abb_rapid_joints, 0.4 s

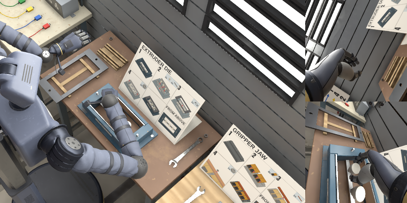R joints 44 28 -73 112 38 -62 20, 423 38 920, 0 -2 -100, 54 84 -1, 42, tips 15 18 125, 24 75 125, 7 76 126, -10 41 61, -22 41 54. L joints 61 78 -102 128 -47 -56 91, 517 318 1053, 79 21 -57, -60 43 -67, 20, tips 15 -29 124, 21 -64 125, 4 -64 125, -12 -65 121, -28 -66 109. Torso joints 798. Base. Camera -118 -780 2677, 36 34 -87, 76 -65 6
T_ROB_R: MoveAbsJ [44.1,28.0,-72.8,111.8,38.4,-62.4,20.0], vmax, fine, tool0;
T_ROB_R: g_MoveTo 42.2;
T_ROB_R: Set_thumb [14.9,18.0,124.6];
T_ROB_R: Set_index [23.9,74.8,125.4];
T_ROB_R: Set_middle [6.7,75.5,125.7];
T_ROB_R: Set_ring [-9.8,40.6,60.7];
T_ROB_R: Set_little [-22.1,40.6,54.1];
T_ROB_L: MoveAbsJ [61.2,78.1,-102.3,128.1,-47.3,-55.9,91.2], vmax, fine, tool0;
T_ROB_L: g_MoveTo 20.2;
T_ROB_L: Set_thumb [15.0,-29.1,124.3];
T_ROB_L: Set_index [20.8,-64.3,125.3];
T_ROB_L: Set_middle [3.8,-64.2,125.0];
T_ROB_L: Set_ring [-12.3,-64.9,121.3];
T_ROB_L: Set_little [-28.1,-66.4,109.4];
Set_torso [798.5];
Set_base [0.0,0.0,0.0];

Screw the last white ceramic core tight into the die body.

T_ROB_R: MoveAbsJ [55.7,26.1,-78.4,96.4,82.8,-59.0,-41.6], vmax, fine, tool0;
T_ROB_R: g_MoveTo 42.5;
T_ROB_R: Set_thumb [15.1,17.6,124.6];
T_ROB_R: Set_index [23.9,75.2,125.4];
T_ROB_R: Set_middle [6.7,74.9,125.8];
T_ROB_R: Set_ring [-9.8,40.6,63.3];
T_ROB_R: Set_little [-20.9,39.0,59.3];
T_ROB_L: MoveAbsJ [61.2,78.2,-102.3,128.0,-47.4,-55.8,91.3], vmax, fine, tool0;
T_ROB_L: g_MoveTo 19.8;
T_ROB_L: Set_thumb [15.1,-29.1,124.3];
T_ROB_L: Set_ring [-12.4,-64.5,121.4];
T_ROB_L: Set_little [-28.0,-66.5,109.4];
Set_base [-0.1,0.0,0.0];
